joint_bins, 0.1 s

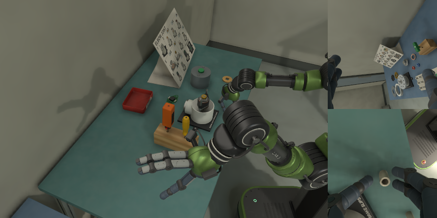R joints 12 -18 101 -19 -53 -146, 374 -308 845, -7 5 -100, -77 63 9, 30, tips 0 -24 146, 12 23 147, -12 23 146. L joints 15 30 110 0 -108 0, 717 391 1312, 92 25 -32, -31 -8 -95, 126, tips 0 75 145, 12 -74 147, -12 -74 147. Torso joints 777. Base. Camera 698 749 1888, 0 -72 -70, -100 -1 0

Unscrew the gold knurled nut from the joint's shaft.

128 128 130 129 126 127 62 128 128 128 128 128 128 128 128 128 128 128 128 128 128 128 255 128 128 128 128 128 128 128 128 128 128 128 128 128
